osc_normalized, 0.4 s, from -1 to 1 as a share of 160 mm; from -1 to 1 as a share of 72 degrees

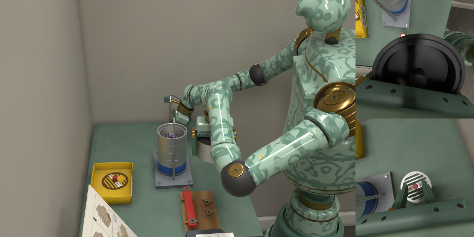R 572 -279 54, 49 9 -87, 19 -98 0, 36. L 380 98 242, 1 -4 -100, -100 -9 -1, 109. Base. Camera 372 1229 1043, 9 -85 -52, -99 -11 1

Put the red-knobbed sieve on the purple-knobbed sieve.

[0.010, 0.008, -0.117, 0.000, 0.000, 0.000, 0.35, 0.000, 0.000, 0.000, 0.000, 0.000, 0.000, -0.82, 0.000, 0.000, 0.000]
